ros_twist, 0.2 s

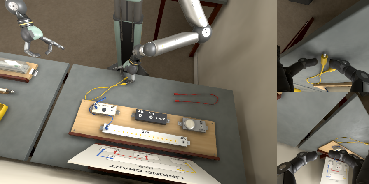R 477 -348 1063, 44 31 -84, -69 72 -10, 22, tips 0 -21 129, 23 103 129, 0 19 131, -23 103 129. L 416 76 864, 28 -31 -91, 64 76 -7, 23, tips 0 22 129, 23 -96 134, 0 -19 131, -23 -98 133. Base. Camera 937 195 1722, -46 -2 -89, -16 99 6

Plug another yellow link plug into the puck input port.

right_twist: {linear: {x: 0.000, y: 0.000, z: 0.000}, angular: {x: 0.00, y: 0.00, z: 0.00}}
right_gripper: {position: 0.023}
right_thumb: {thumb_x: 0.000, thumb_y: 0.000, thumb_z: 0.000}
right_index: {index_x: 0.000, index_y: 0.000, index_z: 0.000}
right_middle: {middle_x: 0.000, middle_y: 0.000, middle_z: 0.000}
right_ring: {ring_x: 0.000, ring_y: 0.000, ring_z: 0.000}
left_twist: {linear: {x: 0.000, y: 0.000, z: 0.000}, angular: {x: 0.00, y: 0.00, z: 0.00}}
left_gripper: {position: 0.023}
left_thumb: {thumb_x: 0.000, thumb_y: 0.000, thumb_z: 0.000}
left_index: {index_x: 0.000, index_y: -0.014, index_z: -0.010}
left_middle: {middle_x: 0.000, middle_y: 0.000, middle_z: 0.000}
left_ring: {ring_x: 0.000, ring_y: -0.005, ring_z: -0.004}
cmd_vel: {linear: {x: 0.000, y: 0.000}, angular: {z: 0.00}}
